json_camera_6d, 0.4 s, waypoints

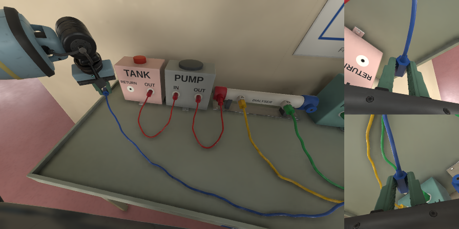R 599 48 325, 13 60 79, -71 -49 50, 21. L -260 -93 499, -13 44 89, -93 26 -26, 21. Base. Head 6 45. Camera 440, 0 -70 -71
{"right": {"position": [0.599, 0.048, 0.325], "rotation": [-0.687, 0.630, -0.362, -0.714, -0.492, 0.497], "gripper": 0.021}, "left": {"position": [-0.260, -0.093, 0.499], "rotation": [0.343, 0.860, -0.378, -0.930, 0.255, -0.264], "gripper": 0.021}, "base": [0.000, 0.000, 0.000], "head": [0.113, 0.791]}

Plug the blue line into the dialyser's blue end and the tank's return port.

{"right": {"position": [0.561, 0.019, 0.436], "rotation": [-0.339, 0.787, -0.516, -0.938, -0.243, 0.246], "gripper": 0.000}, "left": {"position": [-0.222, -0.086, 0.566], "rotation": [-0.039, 0.904, -0.427, -0.999, -0.031, 0.026], "gripper": 0.000}, "base": [0.000, 0.000, 0.000], "head": [0.112, 0.789]}
